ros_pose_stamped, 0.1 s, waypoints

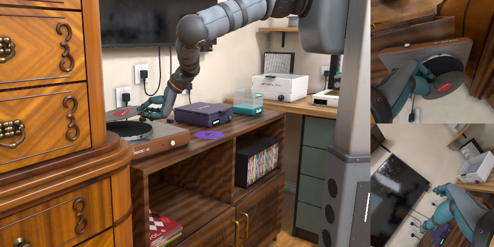R 513 -110 1180, 19 98 -2, 98 -19 1, 96, tips 15 -12 123, 21 106 124, 4 106 125, -13 107 122, -28 104 102. L 256 569 898, 31 92 -23, 7 22 97, 0, tips 15 -39 124, 22 -50 126, 3 -50 125, -12 -49 122, -27 -49 110. Camera -871 538 1140, 96 -10 -25, -10 -99 0
right_pose: {position: {x: 0.5126, y: -0.1099, z: 1.1805}, orientation: {x: -0.550, y: -0.458, z: -0.540, w: 0.444}}
right_gripper: {position: 0.0960}
right_thumb: {thumb_x: 0.0149, thumb_y: -0.0120, thumb_z: 0.1231}
right_index: {index_x: 0.0211, index_y: 0.1056, index_z: 0.1242}
right_middle: {middle_x: 0.0039, middle_y: 0.1063, middle_z: 0.1253}
right_ring: {ring_x: -0.0125, ring_y: 0.1067, ring_z: 0.1216}
right_little: {little_x: -0.0281, little_y: 0.1043, little_z: 0.1022}
left_pose: {position: {x: 0.2564, y: 0.5688, z: 0.8979}, orientation: {x: 0.124, y: 0.773, z: 0.613, w: 0.102}}
left_gripper: {position: 0.0000}
left_thumb: {thumb_x: 0.0151, thumb_y: -0.0394, thumb_z: 0.1239}
left_index: {index_x: 0.0216, index_y: -0.0502, index_z: 0.1256}
left_middle: {middle_x: 0.0027, middle_y: -0.0497, middle_z: 0.1251}
left_ring: {ring_x: -0.0119, ring_y: -0.0493, ring_z: 0.1217}
left_little: {little_x: -0.0273, little_y: -0.0493, little_z: 0.1096}

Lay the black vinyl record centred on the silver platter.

right_pose: {position: {x: 0.5125, y: -0.1107, z: 1.1804}, orientation: {x: -0.549, y: -0.458, z: -0.540, w: 0.444}}
left_pose: {position: {x: 0.2589, y: 0.5755, z: 0.8904}, orientation: {x: 0.131, y: 0.785, z: 0.597, w: 0.100}}
left_thumb: {thumb_x: 0.0177, thumb_y: -0.0725, thumb_z: 0.1059}
left_index: {index_x: 0.0182, index_y: -0.0277, index_z: 0.1138}
left_middle: {middle_x: 0.0049, middle_y: -0.0421, middle_z: 0.1202}
left_ring: {ring_x: -0.0114, ring_y: -0.0465, ring_z: 0.1205}
left_little: {little_x: -0.0273, little_y: -0.0500, little_z: 0.1096}
